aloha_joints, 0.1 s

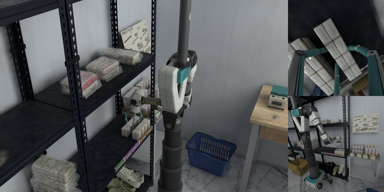R joints 2 21 -12 88 18 -75 73, 478 -354 723, 19 -1 -98, 46 -88 10, 66, tips 0 -34 199, 39 24 201, -31 22 199. Torso joints 533. Base. Camera -540 1398 2117, 40 -77 -49, -89 -46 0
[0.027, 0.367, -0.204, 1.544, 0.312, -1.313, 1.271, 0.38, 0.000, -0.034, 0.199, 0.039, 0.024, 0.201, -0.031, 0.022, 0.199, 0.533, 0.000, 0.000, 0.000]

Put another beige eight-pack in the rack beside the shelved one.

[0.026, 0.367, -0.205, 1.541, 0.311, -1.312, 1.271, 0.56, 0.000, -0.048, 0.199, 0.052, 0.031, 0.201, -0.051, 0.034, 0.198, 0.533, 0.000, 0.000, 0.000]
